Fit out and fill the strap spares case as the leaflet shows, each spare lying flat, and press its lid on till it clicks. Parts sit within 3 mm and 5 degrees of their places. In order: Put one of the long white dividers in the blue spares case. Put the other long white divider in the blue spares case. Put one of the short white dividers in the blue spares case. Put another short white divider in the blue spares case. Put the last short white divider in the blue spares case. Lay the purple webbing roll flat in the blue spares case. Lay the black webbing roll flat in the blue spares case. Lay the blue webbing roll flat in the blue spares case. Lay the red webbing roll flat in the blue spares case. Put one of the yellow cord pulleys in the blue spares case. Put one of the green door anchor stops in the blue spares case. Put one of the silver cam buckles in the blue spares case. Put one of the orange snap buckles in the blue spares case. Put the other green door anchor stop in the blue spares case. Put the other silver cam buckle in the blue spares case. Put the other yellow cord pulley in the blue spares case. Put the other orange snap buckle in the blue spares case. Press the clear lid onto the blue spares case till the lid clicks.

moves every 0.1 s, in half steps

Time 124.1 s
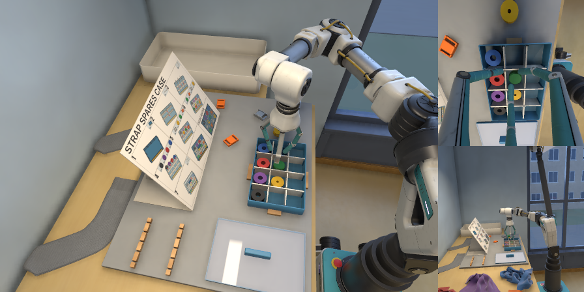C552 R542685388500600500571500429040t500473699i522513699m477513699e587631459

R549480612500550500500t500499501i502501501m498501501
R556484625500556500500m499501501
R558488628503558500500
R559490630503558500500
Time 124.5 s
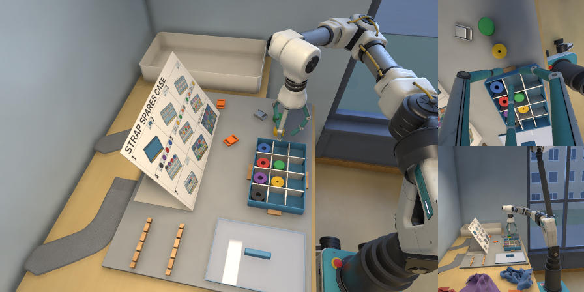C552 R550683407500600500547500412042t500472700i523514699m476514700e611631464

R559494630502558499500
R557496631502558499500
R557498631502560499500
R557500631503560500500e628504476
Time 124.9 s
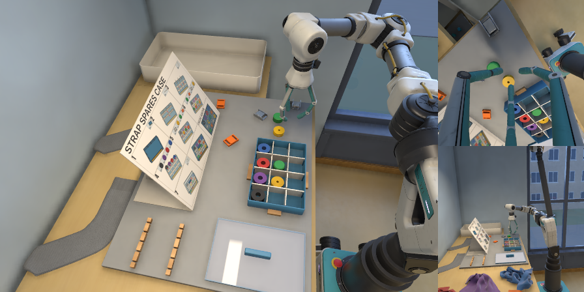C552 R559683428500600500516500401042t500472700i523514699m476514700e635631464

R557502631503558500500
R558506628501558502500
R553508621500558500500
R549510608502554499500
